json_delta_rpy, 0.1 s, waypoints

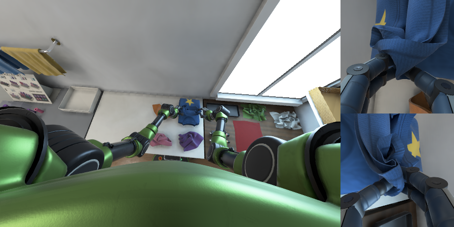R 541 -240 898, 63 50 -59, 68 0 73, 0, tips 0 -10 144, 12 3 147, -12 3 146. L 553 -69 889, 63 -50 -59, -68 0 -73, 0, tips 0 11 145, 12 -2 146, -12 -4 146. Base. Head 3 66. Camera 93 2 1820, 41 2 -91, 5 -100 0

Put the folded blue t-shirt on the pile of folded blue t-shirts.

{"right": {"position": {"x": -15.6, "y": -0.6, "z": -14.8}, "rotation": {"roll": 0.4, "pitch": -0.9, "yaw": 0.7}, "thumb": {"thumb_x": 0.0, "thumb_y": 22.4, "thumb_z": -12.3}, "index": {"index_x": 0.0, "index_y": -20.0, "index_z": -11.1}, "middle": {"middle_x": 0.0, "middle_y": -18.0, "middle_z": -10.3}}, "left": {"position": {"x": -15.0, "y": -0.5, "z": -13.4}, "rotation": {"roll": -0.5, "pitch": -1.1, "yaw": -0.6}, "thumb": {"thumb_x": 0.0, "thumb_y": -24.0, "thumb_z": -13.5}, "index": {"index_x": 0.0, "index_y": 18.5, "index_z": -10.5}, "middle": {"middle_x": 0.0, "middle_y": 18.3, "middle_z": -10.2}}, "base": {"forward": 0.1, "left": 0.5, "turn_left": 0.0}}
